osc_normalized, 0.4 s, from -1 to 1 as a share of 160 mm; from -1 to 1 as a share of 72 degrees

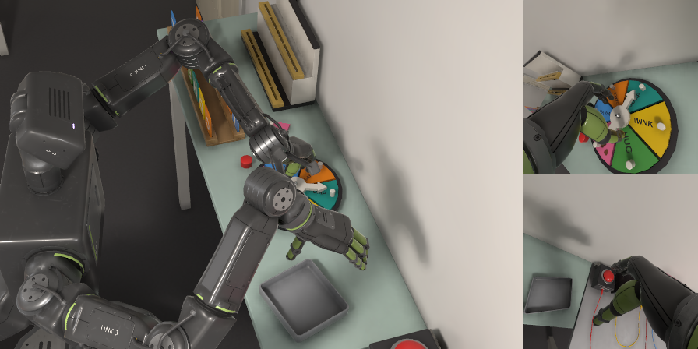R 534 -218 322, 0 0 -100, 100 0 0, 96, tips 15 -12 123, 21 106 124, 4 106 125, -13 107 122, -28 104 102. L 536 177 65, 0 1 -100, -62 -79 0, 65, tips 15 -7 124, 24 -87 126, 6 -87 125, -10 -40 66, -21 -39 59. Camera 340 -1017 1478, 6 65 -76, 100 -7 2

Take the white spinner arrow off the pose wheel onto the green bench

[0.000, -0.002, 0.000, 0.000, 0.000, 0.000, -1.00, 0.000, 0.000, 0.000, 0.000, 0.000, 0.000, 0.000, 0.000, 0.000, 0.000, 0.000, 0.000, 0.000, 0.000, 0.000, -0.001, 0.005, -0.147, -0.007, -0.001, 0.007, -0.27, 0.001, -0.006, 0.000, -0.003, 0.012, 0.000, 0.000, 0.011, 0.000, 0.000, -0.007, 0.000, 0.000, 0.008, 0.001]
